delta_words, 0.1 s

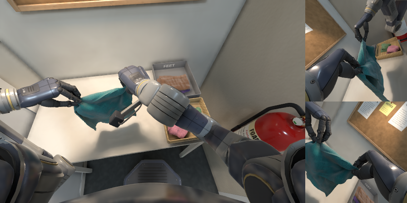R -91 351 279, -26 89 37, -50 -45 74, 3, tips 16 39 125, 21 58 126, 4 55 126, -13 49 122, -28 51 109. L -271 370 234, 36 89 27, -72 45 -53, 2, tips 18 -36 125, 22 -53 126, 4 -55 126, -13 -47 121, -28 -49 109. Base. Head 0 58. Camera 1507, 0 85 53, 100 0 0

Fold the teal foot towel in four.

R down 11 near 4 close 3t501519493i499487495m500494497r500500500l500500500 L right 1 down 10 near 3 close 2t500479492i498513495m500505497r500500500 B500500500
